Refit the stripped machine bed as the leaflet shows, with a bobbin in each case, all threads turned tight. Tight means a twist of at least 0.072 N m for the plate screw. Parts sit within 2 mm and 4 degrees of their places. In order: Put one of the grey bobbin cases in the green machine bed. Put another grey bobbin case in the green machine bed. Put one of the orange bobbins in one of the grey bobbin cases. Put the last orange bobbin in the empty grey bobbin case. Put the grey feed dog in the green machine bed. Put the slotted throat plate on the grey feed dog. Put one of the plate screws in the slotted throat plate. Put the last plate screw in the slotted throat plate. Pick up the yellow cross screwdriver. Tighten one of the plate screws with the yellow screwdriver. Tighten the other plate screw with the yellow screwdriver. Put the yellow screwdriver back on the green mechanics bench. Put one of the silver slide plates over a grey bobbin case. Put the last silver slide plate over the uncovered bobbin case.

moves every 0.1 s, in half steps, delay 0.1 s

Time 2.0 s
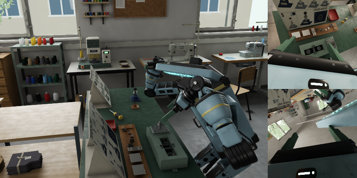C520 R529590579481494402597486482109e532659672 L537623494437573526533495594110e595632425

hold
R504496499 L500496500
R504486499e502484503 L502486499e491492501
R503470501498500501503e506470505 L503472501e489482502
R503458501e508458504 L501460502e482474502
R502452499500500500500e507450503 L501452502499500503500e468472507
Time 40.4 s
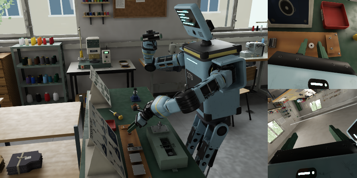C520 R526550609495494400599487496110e533616708 L487684561429571504505500600033e563612501

L500524502
L500520502
L500512500
hold
hold
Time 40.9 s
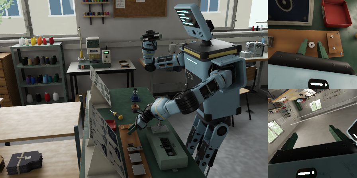C520 R526550609495494400599487496110e533616708 L487689561429570504505499600033e563614502

hold
L500500500500500500483
hold
hold
hold
hold
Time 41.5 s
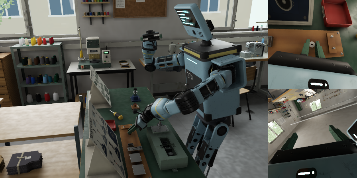C520 R526550609495494400599487496110e533616708 L487689561429570504505499600019e563614502

L500500500500500500496
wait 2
L500488500
L500472500
L500452498
L501436496
L509424491
L525424479500498500500
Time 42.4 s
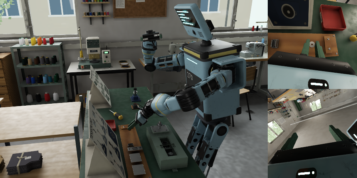C520 R526550609495494400599487496110e533616708 L488677561429570504505499600019e564605498

L545446462500494500500
L564474446500490500500
L573492439500490500500
L575498439500490500500
L575500439500490500500
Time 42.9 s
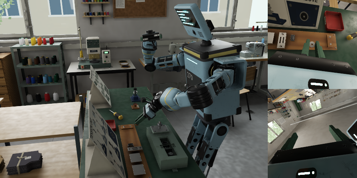C520 R526550609495494400599487496110e533616708 L503667548429570500499499600019e579601484

L575500439500490498500
L575500439500490498500
L575500439500490500500
L572502441500490500500
L572506441500490500500
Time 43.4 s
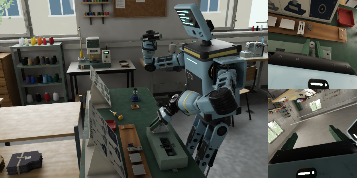C520 R526550609495494400599487496110e533616708 L524667531429570493489499599019e603601472

L565520448500490500500
L554534457500492500500
L530544474
L509542493e490508503
L500528500
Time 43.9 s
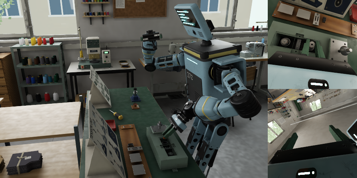C520 R526550609495494400599487496110e533616708 L538675520430570488483499598019e615603470

hold
hold
hold
L500504500
L500506502498500498500
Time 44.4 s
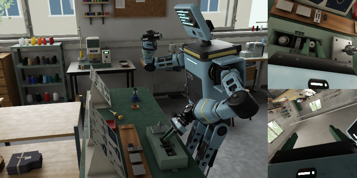C520 R526550609495494400599487496110e533616708 L538677520430570488483499598019e614603470

L502508502
L502510500500500500500
L500512498
L500510500
L500506500
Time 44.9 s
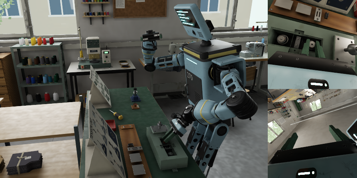C520 R526550609495494400599487496110e533616708 L538680520430571488483500598019e613604470

hold
hold
L500500500500500500512
hold
hold
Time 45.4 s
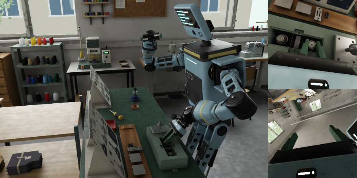C520 R526550609495494400599487496110e533616708 L538680520430571488483500598031e613604470

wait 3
L500488500
L496476499
L474472497
L447478491
L421490487
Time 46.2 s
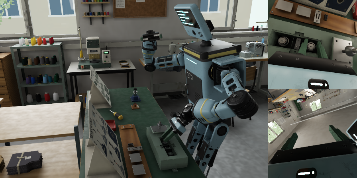C520 R526550609495494400599487496110e533616708 L534675520430571488483500598031e611602470

L405498487500502500500
L398500496
L400500507e420492528
L402500521500502500500
L405502532
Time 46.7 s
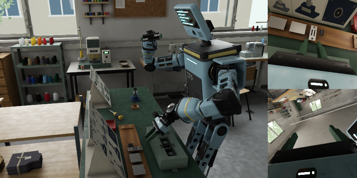C520 R526550609495494400599487496110e533616708 L508674519430571489484499599031e591601477

L414516537
L425528534500502500500
L457540520
L489544507
L502528500
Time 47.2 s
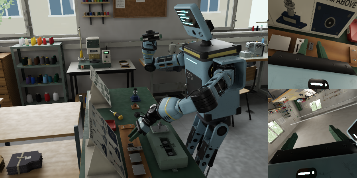C520 R526550609495494400599487496110e533616708 L489681527430571490485499599031e577606486

L502508498
hold
hold
L500520502
L498538502
